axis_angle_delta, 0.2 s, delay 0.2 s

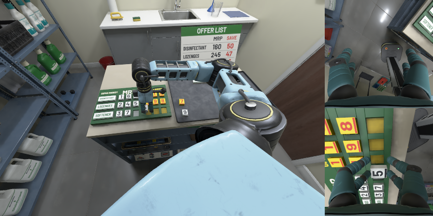R 410 -203 72, 0 0 -100, -82 57 0, 35, tips 19 -26 131, 19 25 131, -19 26 131, -19 -27 131. L 473 273 277, 0 0 -100, 0 -100 0, 112, tips 19 66 131, 19 -66 131, -19 -66 131, -19 66 131. Base. Head -40 54. Camera 110 -47 528, 44 -37 -81, -64 -77 0

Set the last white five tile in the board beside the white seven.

right position: 3.2 4.2 -1.8; rotation: 0.02 -0.49 0.87 1.2; gripper: 3.5; thumb: 0.0 0.0 0.0; index: 0.0 0.0 0.0; middle: 0.0 -0.5 -0.1; ring: 0.0 0.5 0.0
left position: 0.0 0.1 0.0; rotation: -0.61 0.79 -0.05 0.1
base: 0.0 0.0 0.0
